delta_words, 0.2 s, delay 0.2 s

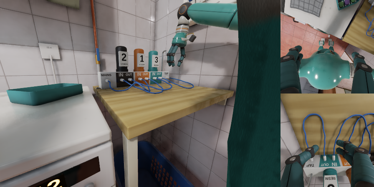R 200 -39 554, -7 99 11, -85 0 -53, 45, tips 0 -31 145, 12 31 147, -12 31 147. L -165 -312 37, 0 100 0, 60 0 80, 126, tips 0 75 145, 12 -74 147, -12 -74 147. Base. Camera 947, 0 24 97, 100 0 0

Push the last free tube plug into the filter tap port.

done
